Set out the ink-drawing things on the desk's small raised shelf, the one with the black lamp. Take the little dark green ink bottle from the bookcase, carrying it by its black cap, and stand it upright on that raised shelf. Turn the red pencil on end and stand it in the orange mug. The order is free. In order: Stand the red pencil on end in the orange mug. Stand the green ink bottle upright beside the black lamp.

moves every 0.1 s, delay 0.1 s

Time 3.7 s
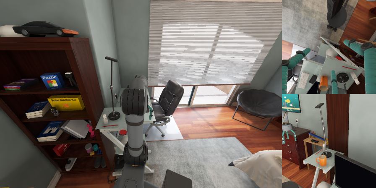C530 R499631378500600501462501407128e493550319

hold
B502495500
B508483500
B515470500
B518462500
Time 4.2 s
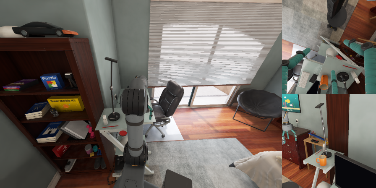C530 R499630379500600502462502407128e493549320

B518462500
B514471500
hold
hold
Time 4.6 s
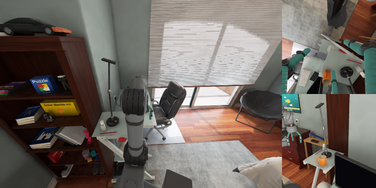C531 R499632377500600500462500407128e493550316

hold
hold
hold
hold
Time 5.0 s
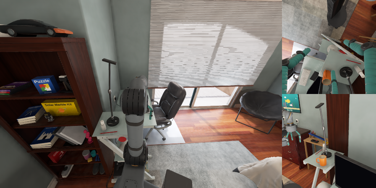C530 R499631378500600501462501407128e493550320

hold
hold
hold
hold
